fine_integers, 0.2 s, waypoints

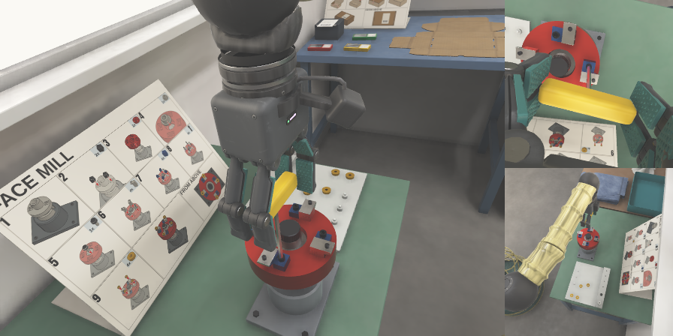R 741 184 264, 1 -1 -100, 29 96 -1, 83. Base. Camera 658 434 522, 30 -73 -61, -95 -28 -14
74138,18359,26367,4549,31024,-99,8268,0,0,0

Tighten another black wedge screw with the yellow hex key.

74080,18405,26453,11418,29223,-116,7262,-1,5,5
